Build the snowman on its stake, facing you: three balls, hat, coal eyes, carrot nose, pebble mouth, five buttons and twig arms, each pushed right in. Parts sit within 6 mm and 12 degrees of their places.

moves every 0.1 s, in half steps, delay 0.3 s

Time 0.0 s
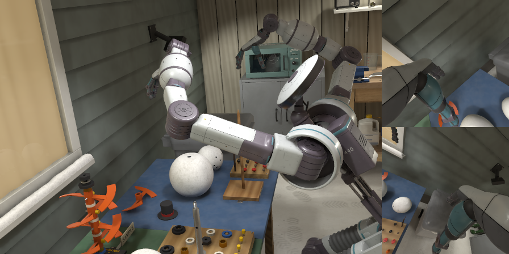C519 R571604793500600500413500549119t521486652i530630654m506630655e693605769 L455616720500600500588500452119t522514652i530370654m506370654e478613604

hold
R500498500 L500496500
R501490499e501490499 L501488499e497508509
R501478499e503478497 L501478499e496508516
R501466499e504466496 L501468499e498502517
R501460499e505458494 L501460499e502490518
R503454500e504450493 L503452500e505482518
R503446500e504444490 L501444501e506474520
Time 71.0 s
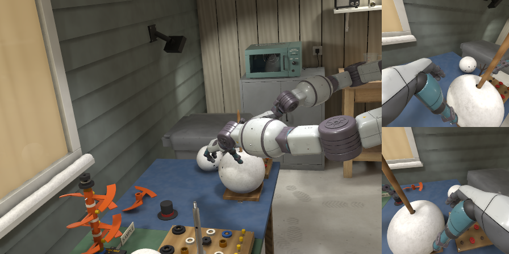C519 R558681707465584458426502567112t522492654i530624655m506624654e703623757 L519681658532584544583498444112t521508653i530376655m506376655e602620538

R497500480500498500500 L501500476 B502494495
R496500475500498500500 L501500473500498500500 B502494495
R495502473 L499500472501498499500 B502494495
R494500472500498500500 L498500468 B503493494
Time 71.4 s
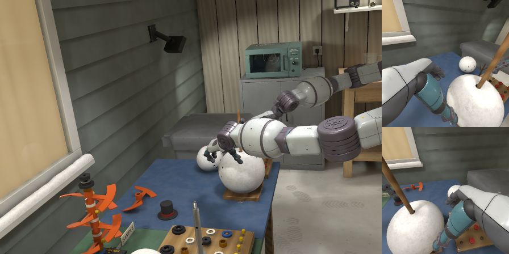C519 R558681707465584458426502567112t522492654i530624655m506624654e704626758 L520681658532584544583498444112t521508653i530376655m506376655e601620537

R493500469500496500500 L500500465500498500500e499492463 B503492493
R495500468 L500500462500496500500 B503491492
R495502465500496500500 L500500459 B503491492
R495500459 L502500455500496500500 B503490491
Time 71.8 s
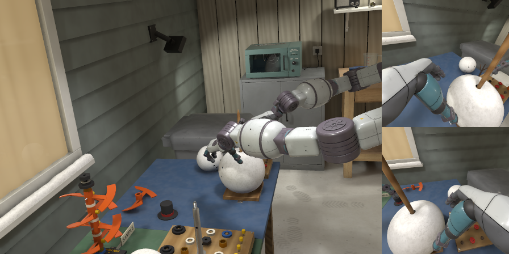C519 R558681707465584458426502567112t522492654i530624655m506624654e703631760 L519681658532584544583498444112t521508653i530376655m506376655e599620535

R492498456500496500500 L501500452 B503489491
R493500455500496500500 L499500449499496499500 B504489490
R493500455500496500500e478524485 L499500449499496499500 B504488490
R492502451500496500500 L498500446500496500500 B504488489
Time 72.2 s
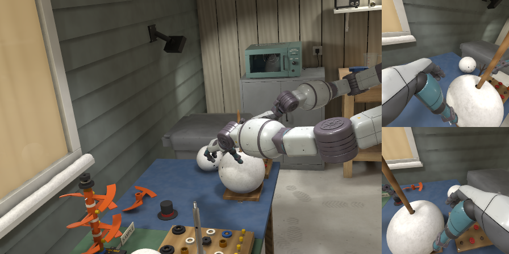C519 R558681707465584458426502567112t522492654i530624655m506624654e703638761 L520681658532584544583498444112t521508653i530376655m506376655e597619533

R490500449500496500500 L498500441500496500500e508494445 B504487489
R493502446499494499500 L501500441501496499500e508494445 B505487489
R491498445500494500500 L501498438500496500500 B505486488
R490500444500494500500 L498500435500496500500 B505485488
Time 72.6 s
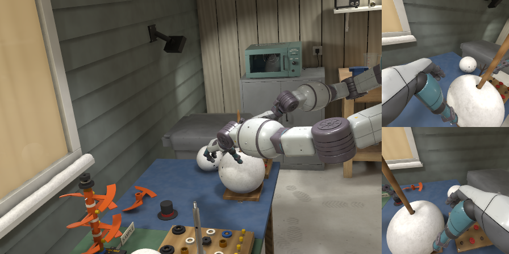C519 R558681707465584459426502567112t522492654i530624655m506624654e701643763 L519681658532584544583498444112t521508653i530376655m506376655e595618531

R490502441500496500500 L501504435499496499500 B504485487
R491502439500496500500 L501502432500494497500 B505485487
R491498437500494500500 L501496432500494500500e515490440 B505485486
R490500435500494500500 L501498426500494500500e517490439 B505484486
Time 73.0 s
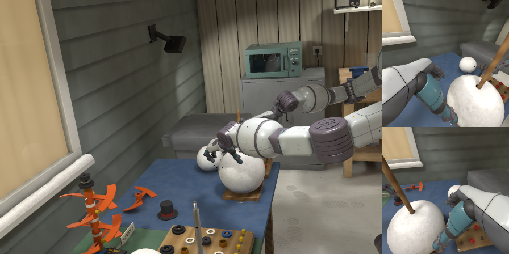C519 R558681707465584458426502567112t522492653i530624655m506624654e699650765 L519681658532584544583498444112t521508653i530376655m506376655e593618530

R488500437500494500500 L499500428500496500500e518492440 B505483486
R490502435500494500500 L501504426501496499500e519496439 B506483486
R490500435500494500500 L501502426500494500500e522496439 B506483485
R488500431500494500500 L499500422500494500500e524496437 B505483485
